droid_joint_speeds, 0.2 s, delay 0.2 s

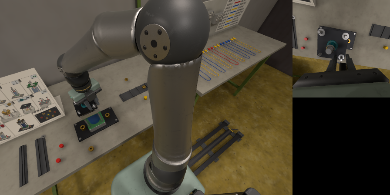R joints 28 10 53 118 -10 56 14, 414 136 198, 0 0 -100, 27 -96 0, 27. Torso joints 533. Base. Camera -4 110 678, 53 -33 -78, -53 -85 0

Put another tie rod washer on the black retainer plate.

[0.07, -0.16, 0.02, -0.17, 0.18, 0.26, -0.12, 0.75, 0.000, 0.000, 0.000, 0.00]
